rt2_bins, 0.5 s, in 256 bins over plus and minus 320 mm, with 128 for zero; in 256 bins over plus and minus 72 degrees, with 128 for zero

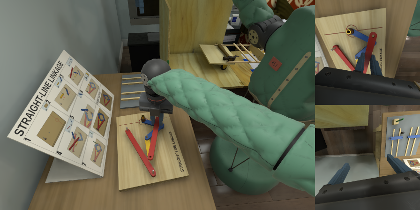R 684 -510 321, 0 0 -100, 0 100 0, 110. L 750 80 93, 1 0 -100, -92 40 -1, 17. Camera 845 467 576, -17 -69 -71, -97 26 -1

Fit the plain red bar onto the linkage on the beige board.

0 128 128 128 128 128 128 0 127 137 121 128 128 127 255
